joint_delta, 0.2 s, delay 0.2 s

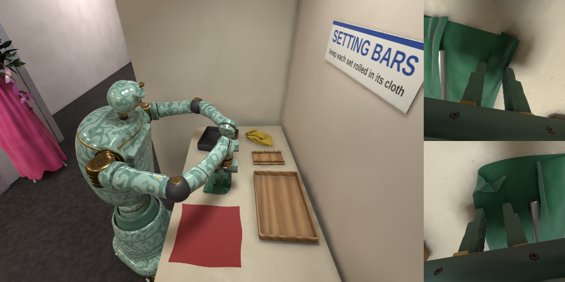R joints 101 20 -88 81 124 -111 8, 569 -84 39, -1 0 -100, -100 2 1, 24. L joints 105 17 -94 75 -121 106 114, 582 73 38, -1 0 -100, 100 0 -1, 24. Torso joints 226. Base. Camera 577 -815 786, -7 82 -57, 100 5 -5

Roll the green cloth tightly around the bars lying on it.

R482496499496478513493500 L484487498482495486503500 B500500500
